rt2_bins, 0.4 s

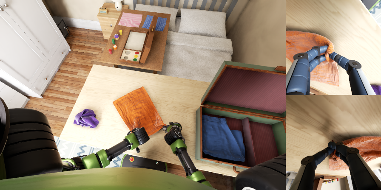R 368 -123 67, 28 28 -92, -65 76 4, 0, tips 0 -7 144, 12 -4 145, -12 5 147. L 265 90 62, 28 -4 -96, -51 84 -18, 0, tips 0 -4 141, 12 -20 145, -12 -20 145. Base. Head 8 62. Camera 95 9 1032, 46 7 -88, 14 -99 0

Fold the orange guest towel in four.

0 126 128 128 126 130 128 255 128 128 128 128 128 128 128 128 128 126 128 128 128 128 128 255 128 128 128 128 128 128 128 128 128 128 128 128 128 128
